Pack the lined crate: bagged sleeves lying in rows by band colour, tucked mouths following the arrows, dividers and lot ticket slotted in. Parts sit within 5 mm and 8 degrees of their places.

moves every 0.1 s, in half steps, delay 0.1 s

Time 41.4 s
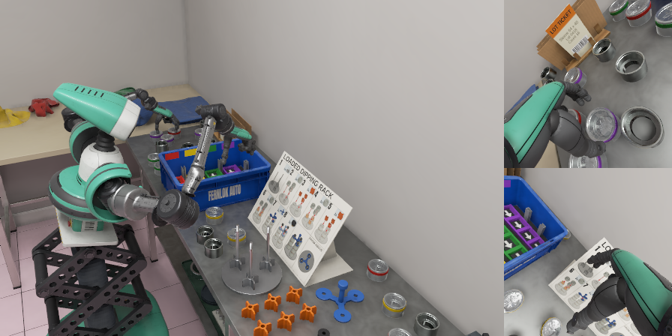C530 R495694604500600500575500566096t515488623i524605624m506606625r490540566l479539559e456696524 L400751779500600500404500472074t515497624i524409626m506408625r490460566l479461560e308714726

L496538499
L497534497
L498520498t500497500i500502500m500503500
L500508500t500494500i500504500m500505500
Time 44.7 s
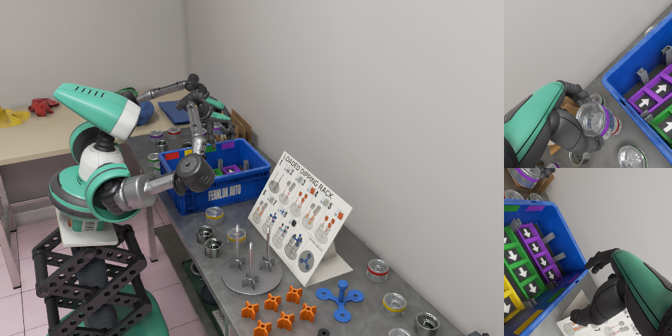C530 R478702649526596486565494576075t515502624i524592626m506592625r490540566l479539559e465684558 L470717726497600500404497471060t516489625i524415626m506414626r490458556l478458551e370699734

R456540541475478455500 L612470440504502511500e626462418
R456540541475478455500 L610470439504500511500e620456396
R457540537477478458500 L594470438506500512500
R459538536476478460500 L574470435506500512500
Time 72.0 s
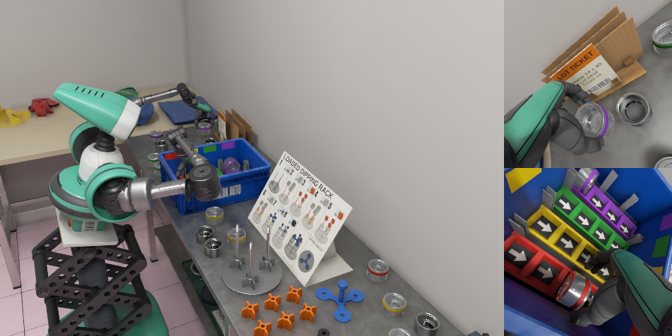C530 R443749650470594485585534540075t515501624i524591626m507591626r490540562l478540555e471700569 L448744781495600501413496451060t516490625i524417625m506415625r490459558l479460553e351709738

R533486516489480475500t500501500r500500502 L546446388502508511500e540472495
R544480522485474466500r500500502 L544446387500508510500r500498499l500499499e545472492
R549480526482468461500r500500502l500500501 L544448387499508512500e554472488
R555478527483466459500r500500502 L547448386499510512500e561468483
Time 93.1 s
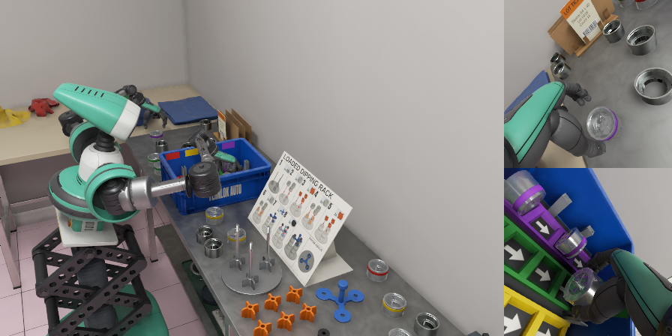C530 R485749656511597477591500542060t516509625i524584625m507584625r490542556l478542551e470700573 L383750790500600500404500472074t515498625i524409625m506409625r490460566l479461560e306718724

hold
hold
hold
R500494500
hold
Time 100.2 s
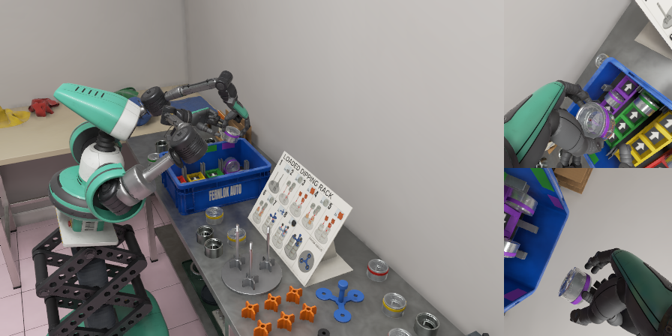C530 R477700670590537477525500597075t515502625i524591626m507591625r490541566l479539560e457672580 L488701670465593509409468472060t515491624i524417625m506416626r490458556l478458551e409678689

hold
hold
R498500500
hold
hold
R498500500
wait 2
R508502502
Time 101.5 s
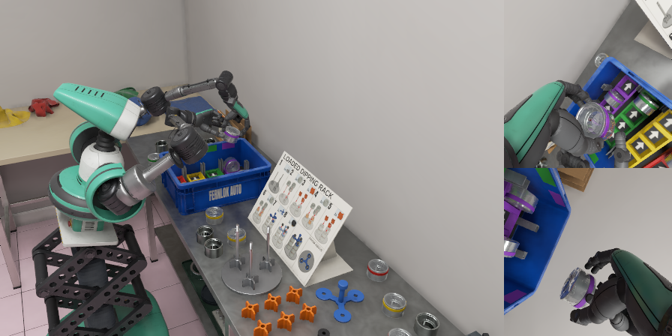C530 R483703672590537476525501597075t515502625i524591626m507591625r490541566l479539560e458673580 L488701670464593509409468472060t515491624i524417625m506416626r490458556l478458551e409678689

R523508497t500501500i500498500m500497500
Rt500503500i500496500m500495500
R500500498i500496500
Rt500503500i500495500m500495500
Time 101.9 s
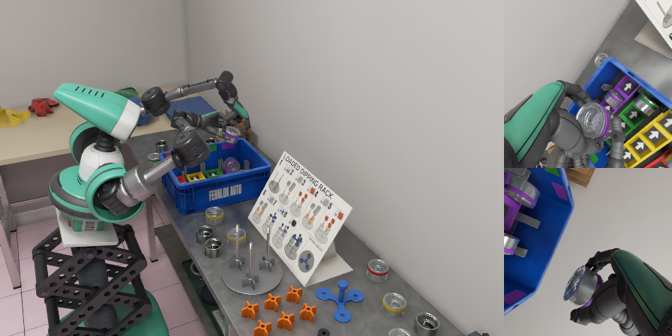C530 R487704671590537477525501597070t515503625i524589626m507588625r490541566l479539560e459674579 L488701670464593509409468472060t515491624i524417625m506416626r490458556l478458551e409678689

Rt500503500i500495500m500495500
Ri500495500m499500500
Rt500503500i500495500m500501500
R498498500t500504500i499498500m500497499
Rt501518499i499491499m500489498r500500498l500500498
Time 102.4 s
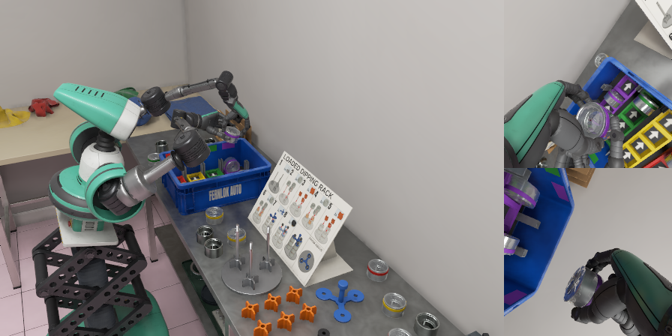C530 R487704671590537477525501597064t515506625i524584626m506586625r490541566l479539560e460674579 L488701670464593509409468472060t515491624i524417625m506416626r490458556l478458551e409678689

Rt502530496i498485499m499484497r500500497l501500497
Rt502534494i499482498m499483497 L498498500t501485499i499508500m500508499r500499500
Rt502535493i499481497m500482496r500500497l501501497 Lt500495500i500503500m500503500
Rt502535493i499480497m500481496r500500497 Lt500501500i500499500m500499500r500501500
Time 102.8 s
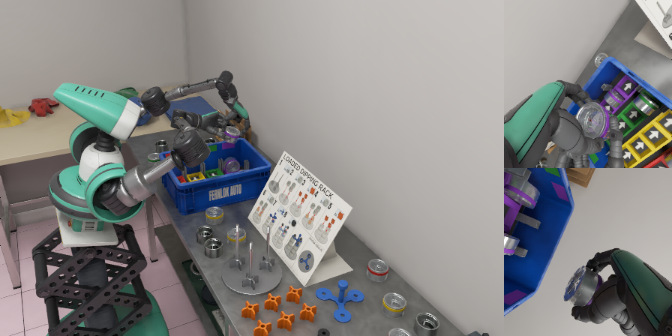C530 R487704671590537477525501597060t516508625i524583625m506584625r490541563l479539557e460674579 L488701670464593509409468472060t515491624i524417625m506416626r490457556l478458551e409678689

Rl500500498 Lt500501500i500499500m500499500r500501500
Rr500500497l500500498 Lt500502500i500498500m500498500
Lt500502500i500498500m500498500
Rt501536493i498481497m499482496r500501497l500501498 Lt500504500i500496500m500496500
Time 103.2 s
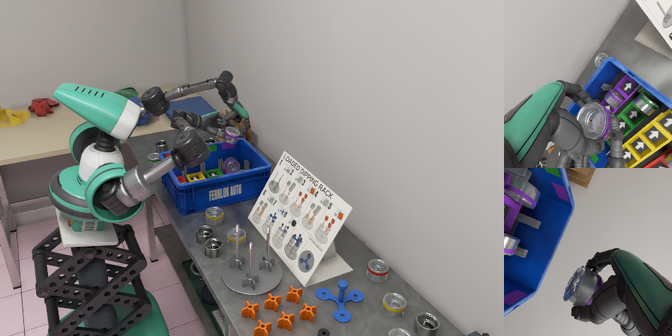C530 R486704671590537477525501597060t516508625i524583625m507583625r490540560l479540554e460675579 L488701670464593509409468472065t516494624i524415625m506414626r490458556l478458551e409678689

Lt500502500i500496500r500500501l500500501
Lm500498500r500500503l500501503
Rt500536493r499501498l500501498 Lr500501503l501503504
L500498500r500501507l500501504
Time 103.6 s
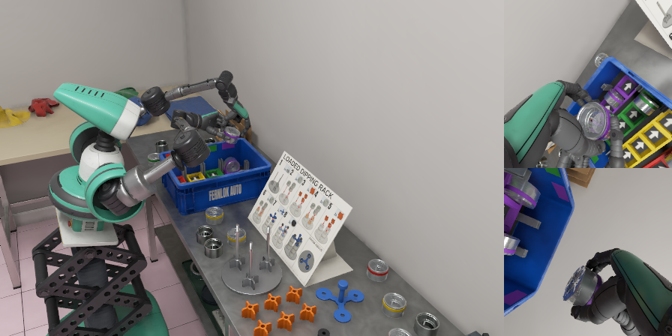C530 R487704671590537477525501597060t517508625i524583625m507583625r490541557l479541553e460675579 L488700670464593509410468472071t516496624i524411625m506410626r490458557l478459552e409678689

L502492498l500501502
R496498499 L504486499l500500502
R488504497 L505480497r500500502
R475514494 L504478499t500502500i499498500m500498500r500500502l501500502
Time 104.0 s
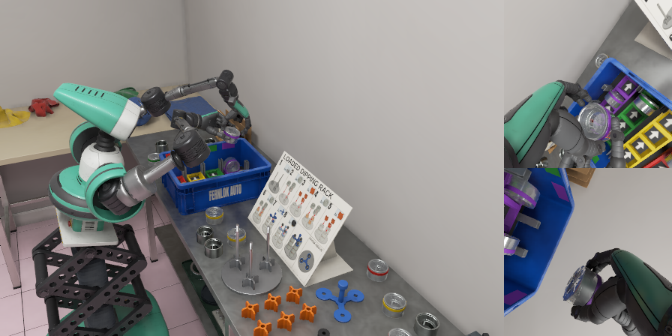C530 R486704671590537477525501597060t516508625i524583625m507583625r490542556l478542551e460675579 L488699670464593509410468472071t515496624i524411625m506410626r490459564l478461556e410678687

R451530489 L498486508500502498500
R432542484502500500500t499536493r500501500e494498517 L487500522498508498500l501500502
R422552484505502503500e492500527 L471516547495516495500l500500502
R427552487509506506500 L455526570494522492500e440514620
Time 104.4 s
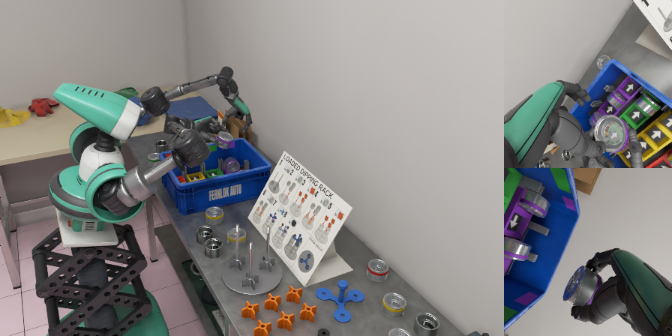C530 R476712669590537477525500597060t516508625i524583625m507583625r490542556l478542551e459675582 L488697673466593510408469476074t515498624i523409625m507409626r490459566l479461558e407678693

R449544499515510514500 L441538589492526492500
R475530509526516520500 L435544596492526492500
R502522517533520526500 L434548598493518494500
R521520523538522529500 L433550595497512497500e415544585
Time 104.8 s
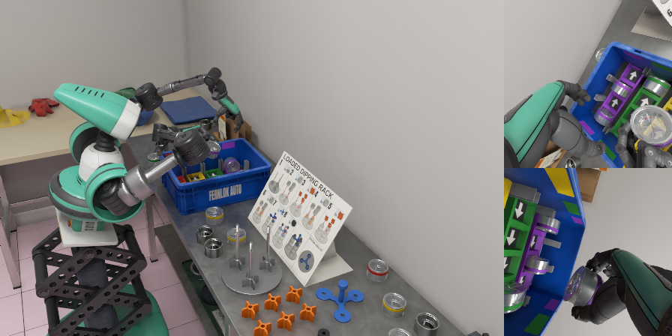C530 R467721669583550476534489594060t515508625i524583625m507583625r490543556l478542551e460680587 L476706692474596510404474494074t515498624i523409625m507409626r490459566l478461559e391685719

R533522528540524530500 L431552595e416540569
R536526531542522530500 L429554593e417538557
R537534535540522530500 L429554586498502500500e413542550
R541536534540522530500 L424554573498506500500e408540542
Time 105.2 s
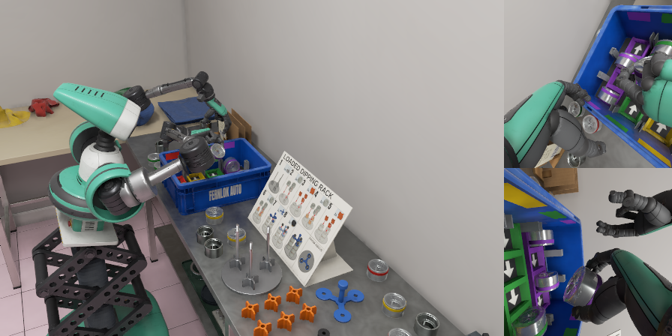C530 R472727674569570480550474582060t515508625i524582625m506583625r490543556l478542551e463686588 L464715709475596510403475498074t515498624i523409625m507409626r490459566l478461559e378692729

R541536536540522530500 L416552544497516495500
R541536534540522530500e512544501 L407552513494526492500
R540536532540522530500e510542500 L397550484490534490500
R540538532541522528500e508542502 L391550467489540487500
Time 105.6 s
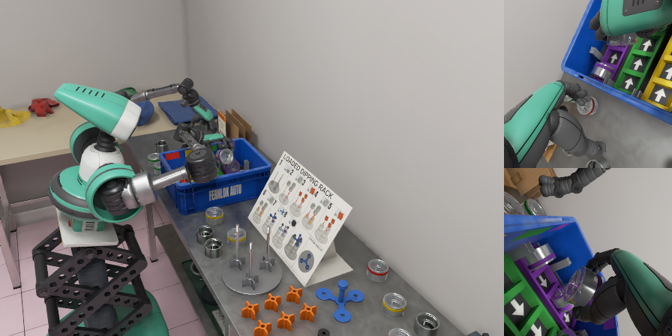C530 R481736683549587493569465563060t514508625i524582625m506583625r490543556l478542551e466697589 L447727720479597510403478509074t515498624i523409625m507409626r490459566l478461559e356701737

R535540527535520525500e508546502 L386552459489542487500
R530538523528514519500 L388550460487542487500
R519532515518508512500 L391554458486542489500
R510520509511504507500 L396552462488540489500
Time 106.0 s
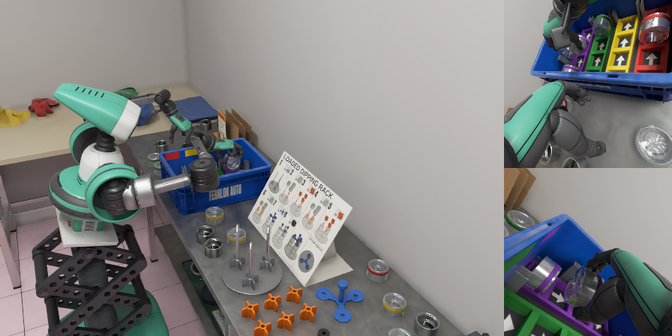C530 R488746690532594512584466542060t514508625i524582625m506583625r490543556l478542551e468707589 L422740712493600506410491542074t515498624i523409625m507409626r490459566l478461559e321712733

L415544468490534490500
R500500500 L438536475492524492500
L464524486495514497500
L485514494
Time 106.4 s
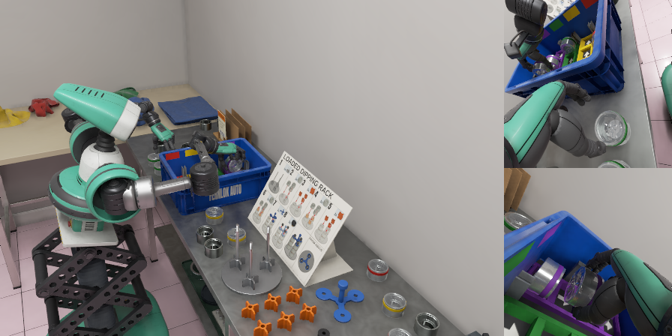C530 R489748690531594515585466540060t513508625i524582625m506583625r490543556l478542551e468709589 L407748706500600501420500560074t515498624i523409625m507409626r490459566l478461559e307714725

Rt503536493 L496504499
L498500500500502502500
hold
L500498500500500500500
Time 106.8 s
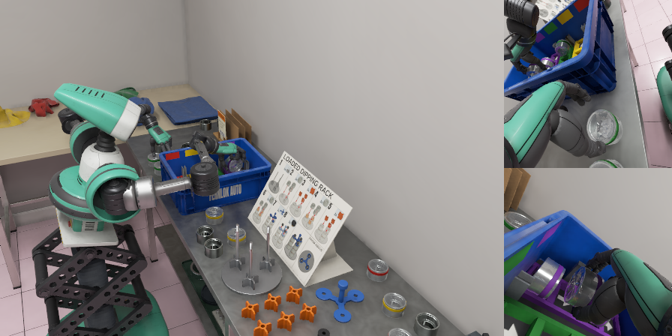C530 R489749690531594514585466540060t514508624i524582625m506583625r490543556l478542551e468709589 L405750706500600500421500562074t515498624i523409625m507409626r490459566l478461559e305715724

hold
hold
R498494498
Rt504536493
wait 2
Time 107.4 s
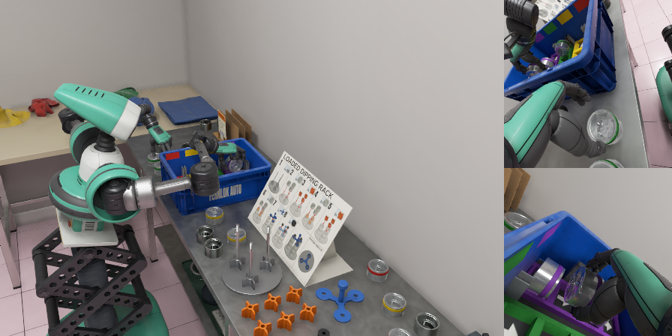C530 R489748690531594514585466540060t514508625i524582625m506583625r490543556l478542551e468708589 L405750706500600500421500562074t515498624i523409625m507409626r490459566l478461559e306715724

R502506500500502500500 L496510501
R505518503 L495524503
R507532506 L493538503
R509536506 L495544503e491508494
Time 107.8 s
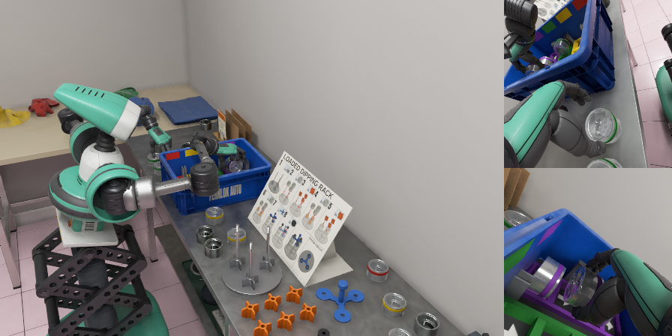C530 R490750691531594514585466539060t515508625i524582625m506583625r490543556l478542551e468710590 L405752706500600500421500562074t515498624i523409625m507409626r490459566l478461559e305715723

R505528503 L496536501
R502512502t502528497i499486499m500487498 L498522500t500497500i500503500m500502500
R500504500t501509500i500495500m500495500 Lt500495500i500505500m500505500
Rt500499500i500501500m500501500 L498502500
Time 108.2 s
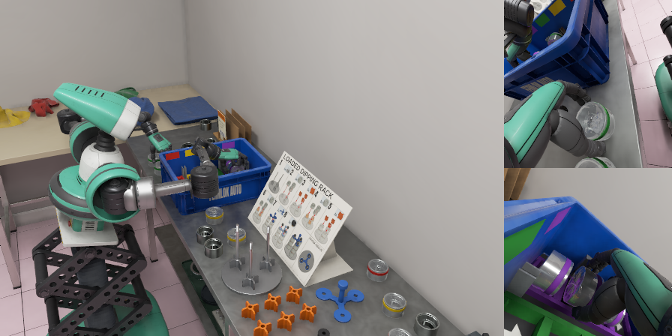C530 R492757691531594514585466539060t515507625i524582625m507583625r490543556l478542551e468713591 L404760707500600500421500562072t516497624i523410625m506409626r490459566l478461559e304715722

Rt500499500i500502500 Lt499495500i500505500m500505500
Rt500499500i500503500m500502500 Lt499496500i500505500m500500499
Rt500498500i500502500m500502500 Lt500496500i501500500
Rt500497500i500503500m500504500 Lt500498500i500501500m500502499
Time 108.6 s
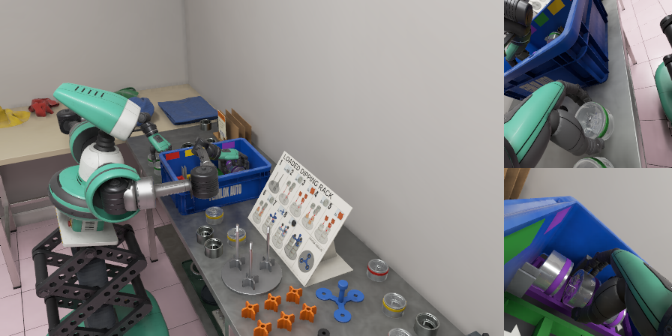C530 R492756692531594514585466539065t515505625i524585625m506585625r490543556l478542551e468713591 L404760707500600500421500562063t515492624i523415625m506413625r490459566l478461559e303715722

Rm500503500r500499501l500499501 Lt501491500i500505500m500506500r500500498l500500499
Rt500501500m500501500r500497503 Lt501484499i499510500m500510499r500500497l501500497
Rr500498506l501498505 Lt501481498
Rt500503500r500499504l501499504 Lt501480498i499510499m500510499r500500497
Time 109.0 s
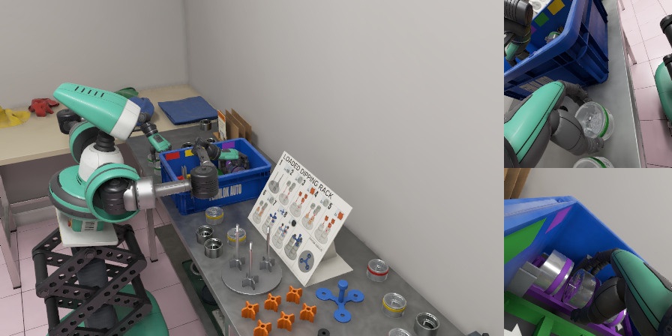C530 R491756692531594514585466539069t515503625i524587625m507588625r490541557l478541552e468713591 L404760707500600500421500562061t515491625i524416625m506414625r490459564l479461558e303715722

Rr500500503l501498504 Li499510499r500500497l501500498
Rr500500502l500500504 L500496500l500500498
R498490498r500500502l500500504 L502488500r500500497l500500498
R497478497r500500502 L504478501l500500498
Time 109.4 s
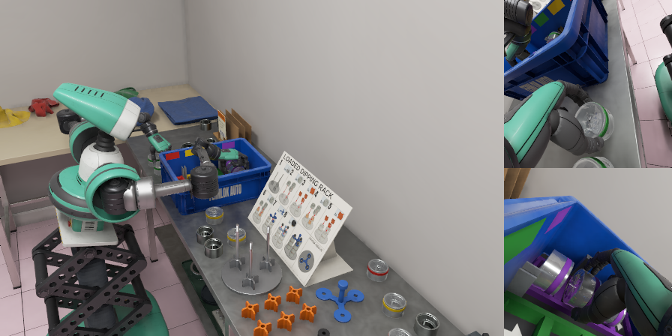C530 R491756691531594514585466539067t515506625i524587625m507587625r490540563l478539558e468712591 L404760707500600500421500562060t515490625i524416625m506415625r491460560l479461555e304716722

R495466497r500500502 L515458507r499499497l500499498
R493464496t500497500i499504500m500504500r500500502e500478498 L528440519
R495468497r500500502 L553430537
R497478497t500497500 L571430547r500499498l500499499
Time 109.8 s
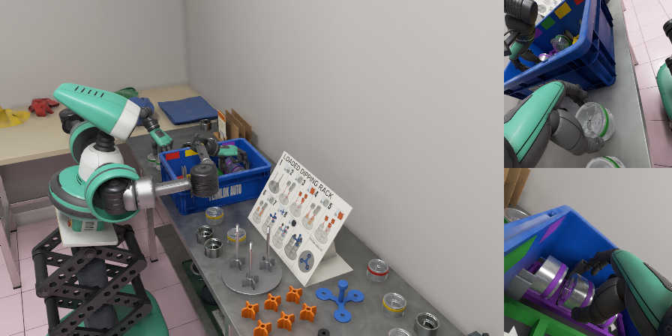C530 R490751691531594514585466539068t515505625i524588625m507588625r490540565l478539560e468710590 L407753709500600500422500562060t515490625i524416625m506415625r490459558l479460553e307715725

Ri500501500 L584430556
R500496500 L589430559500498500500
L593430560
L593432560
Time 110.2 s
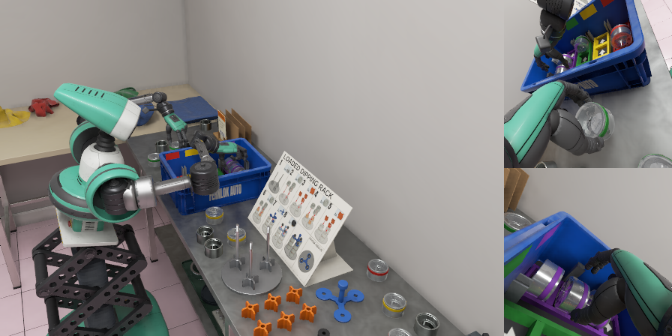C530 R490748691531594514585466539073t515503625i523591625m507591625r490540566l478539560e468708590 L424739720500600500421500562060t515490625i524416625m506415625r490458556l478459552e326711735

L590432562e607466516
L590430562e605458506
R500498498 L590430562504498499500
R501496496498498500500 L591434558504496501500
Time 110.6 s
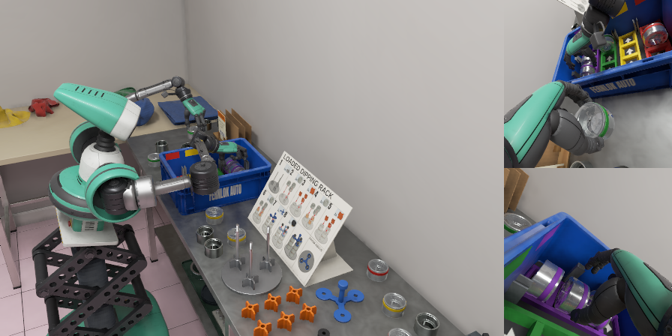C530 R490748691531594514585466539074t515503625i523591625m507591625r490540566l478539560e468708590 L446723734500600499421500561060t515490625i524416625m506415625r490458556l478459551e355702737

R505488495493496494500 L591442543504494501500
R508480494484492488500 L590452521505488503500
R511468488474486480500 L589472486509478506500
R516458485467482476500 L591490453510470509500
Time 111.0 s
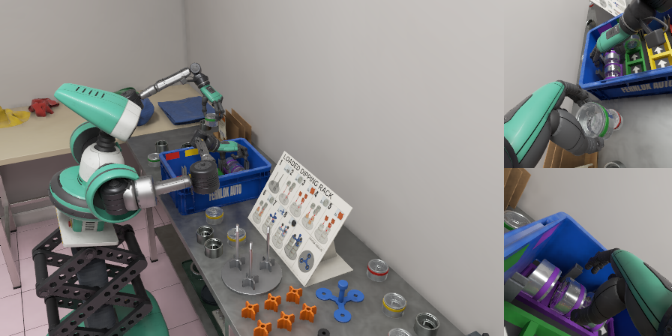C530 R492745690536593508582465546074t515503625i523591625m507591625r490540566l478539560e467705590 L465712741497600500417497556060t515491625i524417625m506415625r490458556l478459551e378695730

R517456481463478473500e493452496 L592504429514464509500e560472462
R512454482462478471500 L594512415514458511500e562472453
R490456479462478471500 L591514406514456511500e571470442
R462466479463480473500 L589518406513456513500
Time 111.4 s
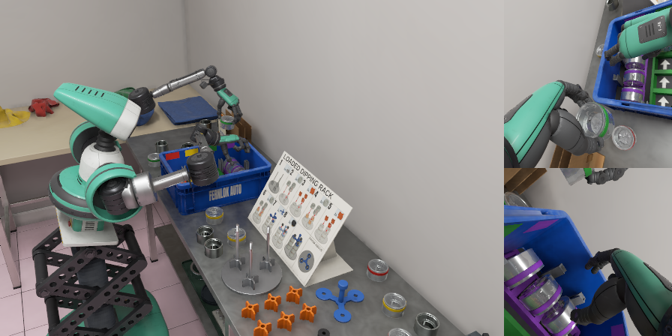C530 R495737686551586493568465564074t515503625i524591625m507591625r490540566l478539560e466698589 L481713728489599506407487536060t515490625i524416625m506415625r490458556l478459551e388691723

R429470479467480474500 L583510406514458511500
R400478479467482476500 L571506406514460511500
R392476479469484476500 L543488403512464509500
R403468478469484476500e470452522 L513472400510468509500
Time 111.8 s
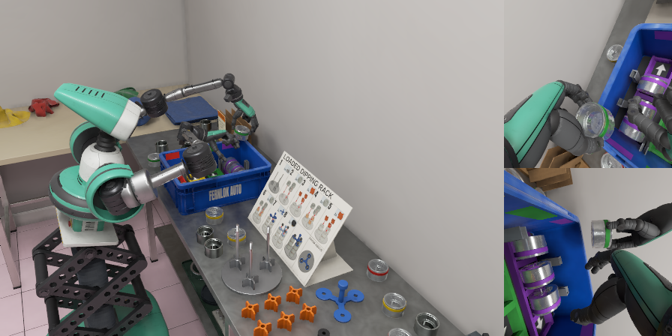C530 R483730682568571481551473582074t515502625i524591625m507591625r490540566l478539560e464690591 L498717708477597509403476505060t515490625i524416625m506415626r490458556l478459551e405687705

R436448473469484476500e473444502 L484456400509472506500e506460456
R474428469469484476500e482446479 L464448397507476506500e493452468
R513410468470484479500e491450457 L457444400507480506500e489454469
R534406469472484481500e494456445 L460450407505482507500e496464462
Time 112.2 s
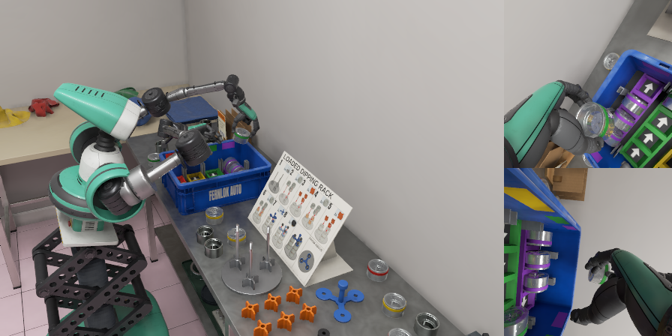C530 R470719677581553476537486592074t515502625i524591625m507591625r490540566l478539560e459680592 L496709687470595510406471484060t515490625i524416625m506415626r490458556l478459551e408680695

R537416472475486482500 L470458427503486507500
R530438478481490485500 L476472451503488505500
R517464489490494491500 L487484476
R507482497 L494492490
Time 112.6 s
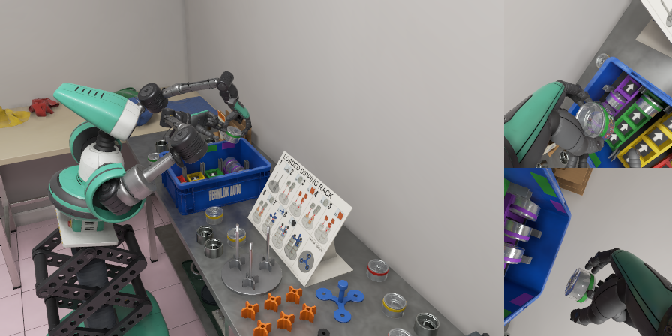C530 R476702671589539476526499597074t515502625i524591625m507591625r490540566l478539560e458672581 L489701672465593509409468472060t515490625i524416625m507415626r490458556l478459551e407674688

R500494500498500500500
hold
hold
R498500500
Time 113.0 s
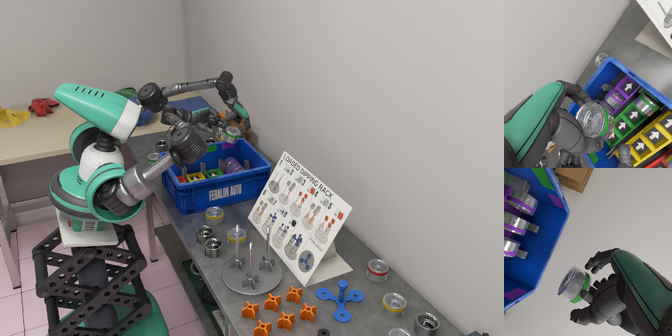C530 R477700670590537476525501597074t515502625i524591625m507591625r490540566l478539560e457672580 L488701670464593509410468472060t515490625i524416625m507415626r490458556l478459551e407673688

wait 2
R498502500
hold
R498502500 L498496500
hold
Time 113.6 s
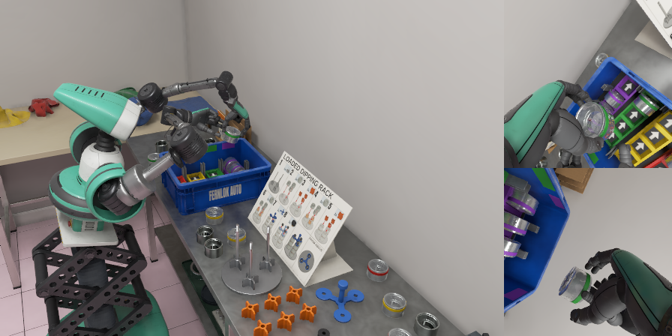C530 R477700670590537476525501597074t515502625i524591625m507591625r490540566l478539560e457672581 L488701670464593509410468472060t515490625i524416625m507415626r490458556l478459551e407674688

hold
hold
R510502502
R521506507
R535512508
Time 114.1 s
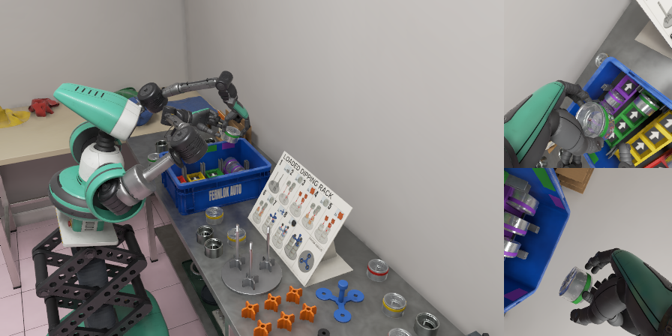C530 R479701671590537476525501597074t515502625i524591625m507591625r490540566l478539560e458673581 L488701670464593509410468472060t515490625i524416625m507415626r490458556l478459551e407673688

R544514506
R534512502
R521506499t500501500i500498500m500497500
Rt500503500i500495500m500495500
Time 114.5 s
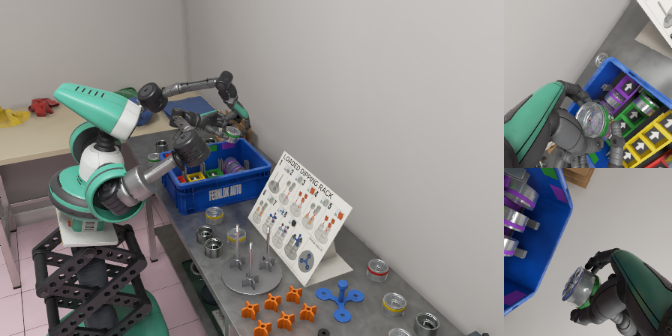C530 R486704672590537476525501597074t515503625i524591625m507591625r490540566l478539560e460676580 L488701671464593509410468472060t515490625i524416625m507415626r490458556l478459551e407673688

R500498498
Rt500504500i500495500m500495500
Rt500503500i500495500m500495500
Rt500503500i500495500m500495500
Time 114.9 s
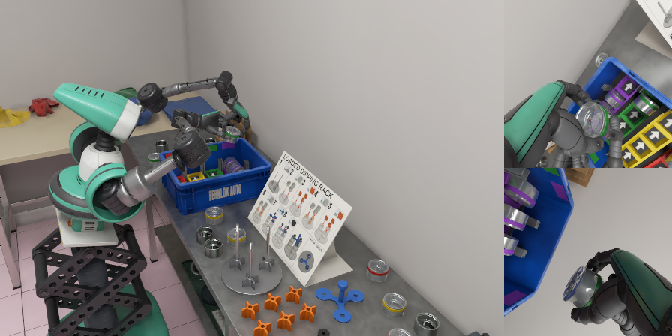C530 R487704672590537476525501597064t515506625i524584625m507585625r490540566l478539560e460676579 L488701670464593509410468472060t515490625i524416625m507415626r490458556l478459551e407673688

Rt500500499i501500500m500499500
Rt500513500i500495500m500494499r500500499l501500499
Rt501527497i499488499m499488497r500500497l501500497
Rt502536494i498483498m499483496
Rt502534494r500500497 L498498500t501485499i499508500m500508499r500499500
Rt502536493i499481497m500481496r500500497l500500498 Lt500495500i499503500m500503500
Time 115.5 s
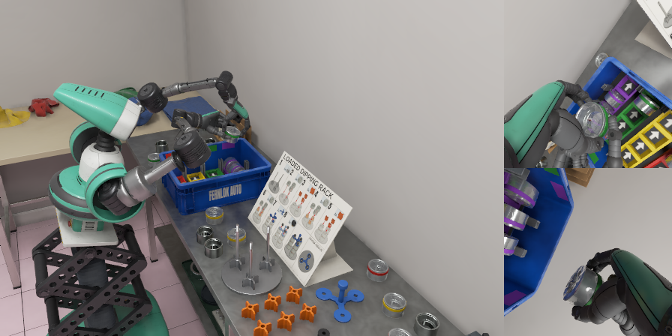C530 R487704672590537476525501597060t515509624i523583625m506584625r490540563l479539557e460676579 L488701671464593509410468472060t515490625i524416625m507415626r490458556l478459551e407673688

Rl501500498 Lt500501500i500499500m500499500r500501500
Rr500500497l501501498 Lt500501500i500499500m500499500r500501500
R500498500r500501497l500501498 Lt500502500i500498500m500498500
Lt500502500i500498500m500498500
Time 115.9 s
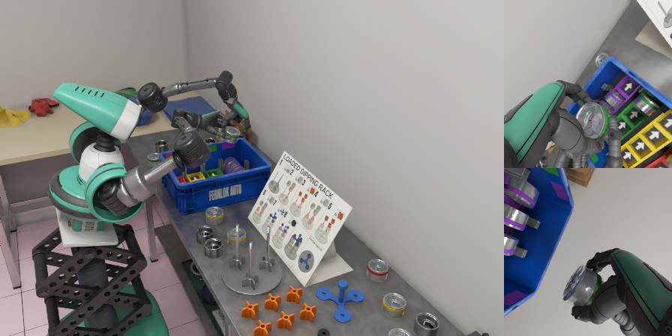C530 R487704672590537476525501597060t516508625i524583625m507583625r490540560l479540554e460676579 L488701671464593509410468472064t516493625i524414625m507413626r490458556l478459552e407673688

Rr500501497l500500498 Lt500503500i500496500m500496500
Li500497500
Rr500501498l500501498 L500498500m500499500r500501502l500501502
L502492498l500501504
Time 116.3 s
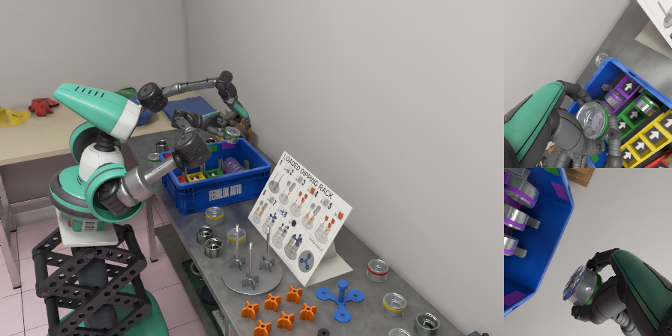C530 R487704672590537476525501597060t516508625i524583625m507583625r490541557l479541552e460676580 L488701671464593509410468472070t516495625i524411625m507410626r490459557l478459552e407673688

R498498500 L505486497r500501506l500501503
R498510500504500501500r499502499l500501499e500500500 L505480497r500501504l501502503
R498526502505502503500e501504506 L504478499t500502500i500498500m500499500l501502503
R497552503509506506500 L503482503r500500502l501501503
